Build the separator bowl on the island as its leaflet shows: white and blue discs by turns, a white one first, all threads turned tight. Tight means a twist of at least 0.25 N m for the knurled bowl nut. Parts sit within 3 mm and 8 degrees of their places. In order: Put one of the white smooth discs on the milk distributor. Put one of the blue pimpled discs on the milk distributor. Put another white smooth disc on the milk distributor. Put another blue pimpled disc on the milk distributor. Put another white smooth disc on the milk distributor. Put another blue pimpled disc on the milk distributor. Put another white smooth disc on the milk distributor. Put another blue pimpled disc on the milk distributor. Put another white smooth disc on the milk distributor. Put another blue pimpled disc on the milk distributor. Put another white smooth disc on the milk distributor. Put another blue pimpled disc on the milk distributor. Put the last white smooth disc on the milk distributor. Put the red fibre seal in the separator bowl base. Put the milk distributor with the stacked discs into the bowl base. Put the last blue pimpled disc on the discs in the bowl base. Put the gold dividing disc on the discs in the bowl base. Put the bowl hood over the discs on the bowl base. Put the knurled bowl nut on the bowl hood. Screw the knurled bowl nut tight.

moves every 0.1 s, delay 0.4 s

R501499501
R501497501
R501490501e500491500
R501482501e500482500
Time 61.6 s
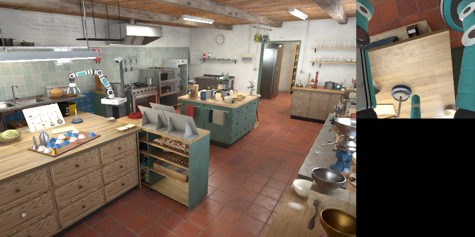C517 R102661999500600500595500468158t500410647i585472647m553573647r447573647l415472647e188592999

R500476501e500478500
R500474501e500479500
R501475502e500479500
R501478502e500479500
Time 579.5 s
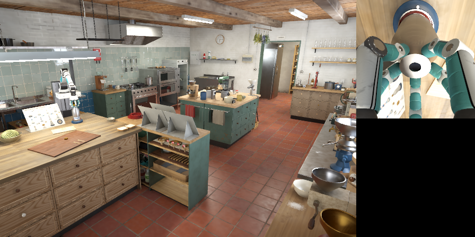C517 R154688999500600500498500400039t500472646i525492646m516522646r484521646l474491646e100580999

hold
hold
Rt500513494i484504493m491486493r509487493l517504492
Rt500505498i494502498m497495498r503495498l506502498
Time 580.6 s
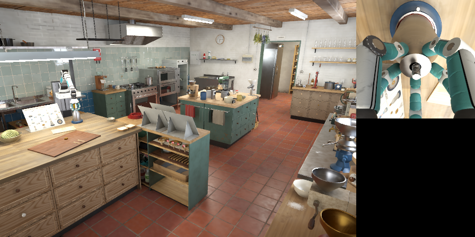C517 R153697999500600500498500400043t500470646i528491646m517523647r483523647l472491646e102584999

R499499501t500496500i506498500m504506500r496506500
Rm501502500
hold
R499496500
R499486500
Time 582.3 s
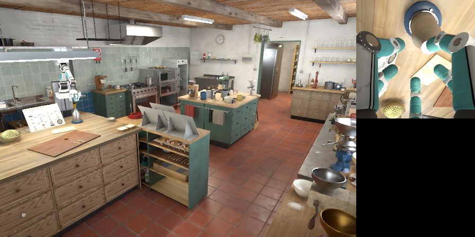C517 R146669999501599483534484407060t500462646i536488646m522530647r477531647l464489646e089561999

R481480534491478502500
R483483529492481502500
R487488522494486501500
R493494512497492501500
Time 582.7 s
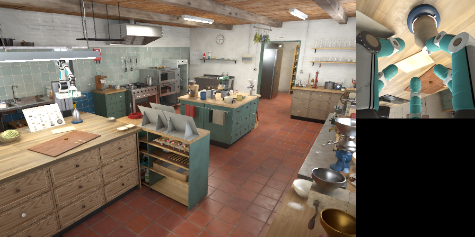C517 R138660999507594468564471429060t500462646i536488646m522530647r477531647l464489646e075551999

hold
hold
hold
hold
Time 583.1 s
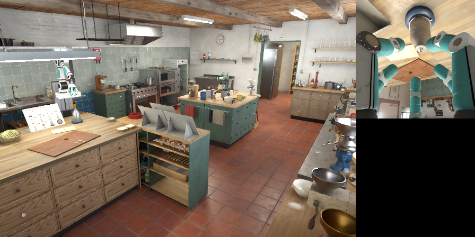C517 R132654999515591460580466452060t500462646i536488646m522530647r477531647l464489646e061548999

hold
B499501501
B497506506
B493512512
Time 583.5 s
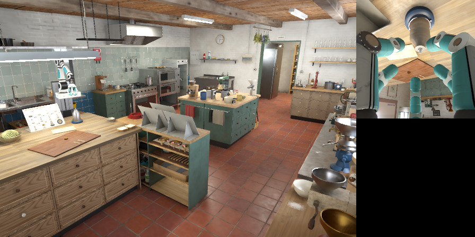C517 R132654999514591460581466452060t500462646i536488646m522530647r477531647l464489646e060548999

B489518518
B485524524
B481529529
B479534533
B477537537
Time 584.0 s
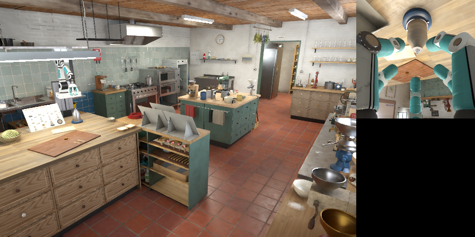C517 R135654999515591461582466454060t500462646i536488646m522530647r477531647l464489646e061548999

B474540541
B472542543
R498498501 B472543544
B472544544
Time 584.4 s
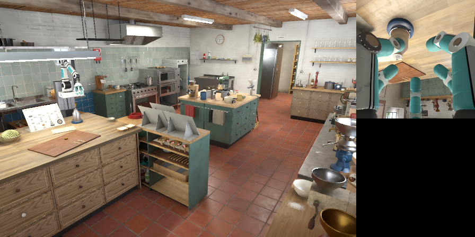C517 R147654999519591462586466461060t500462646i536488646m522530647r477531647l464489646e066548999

B472543544
B473542543
B474540541
B476537537
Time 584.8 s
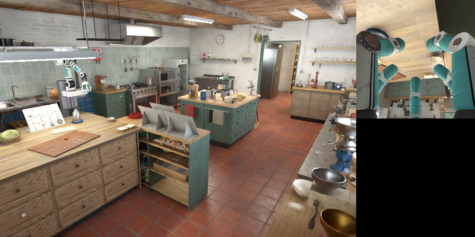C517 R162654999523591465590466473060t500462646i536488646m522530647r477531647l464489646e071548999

B479533533
B482528529
B486523524
B489518518
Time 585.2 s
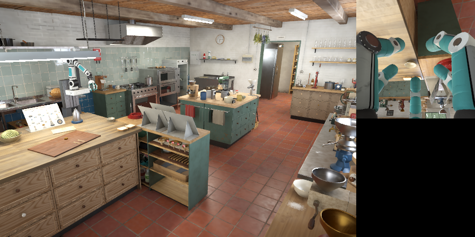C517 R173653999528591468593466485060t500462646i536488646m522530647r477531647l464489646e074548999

B493512512
B497506506
B500502501
B503502498
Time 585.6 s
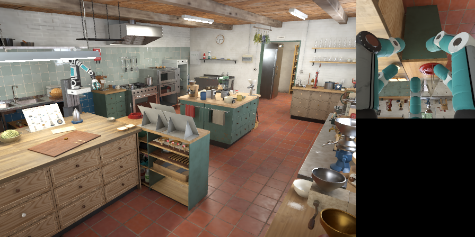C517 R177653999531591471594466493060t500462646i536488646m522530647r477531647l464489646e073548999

B506504497
B509507497
B511509497
B514511495
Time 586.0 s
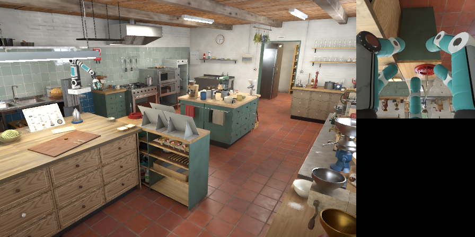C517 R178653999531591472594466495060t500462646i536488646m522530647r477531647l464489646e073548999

B517513494
B520515494
B522517493
B524519492
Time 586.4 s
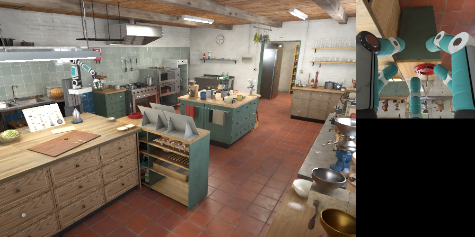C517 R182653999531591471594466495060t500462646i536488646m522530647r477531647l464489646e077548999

B527521491
B529523490
B531524489
B534526489
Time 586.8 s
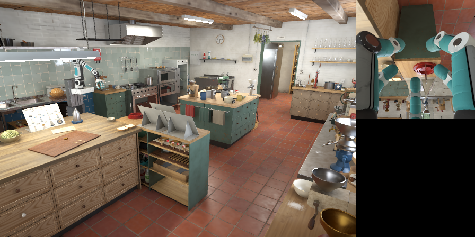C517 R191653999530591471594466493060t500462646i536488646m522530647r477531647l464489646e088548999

B537528488
B539530487
B540531486
B542533486
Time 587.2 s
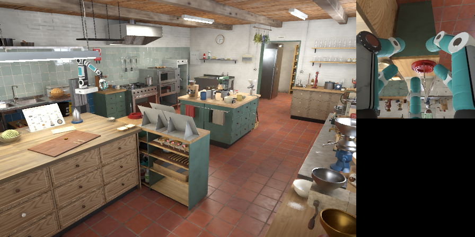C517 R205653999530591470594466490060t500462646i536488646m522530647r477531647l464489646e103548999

B544534485
B546536485
B548537484
B550538483
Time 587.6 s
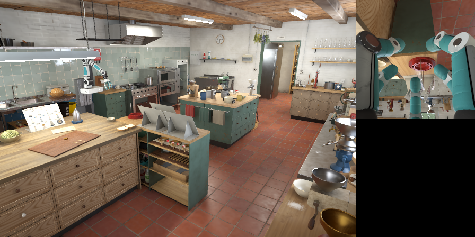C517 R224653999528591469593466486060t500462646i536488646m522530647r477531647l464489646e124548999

B551539483
B552540483
B554541482
B555542482
